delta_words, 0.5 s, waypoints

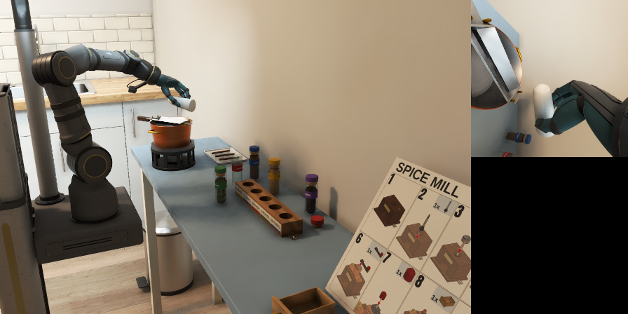R -186 300 1517, 56 80 -23, 56 -16 81, 26, tips 13 18 104, 18 57 105, 3 58 105. Base. Camera 547, 0 31 95, 100 1 0

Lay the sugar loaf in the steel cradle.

R left 50 down 34 away 67 tipnear 8 ccw 3 tipright 9 close 15t500509498i500495499m500496499 B500500500
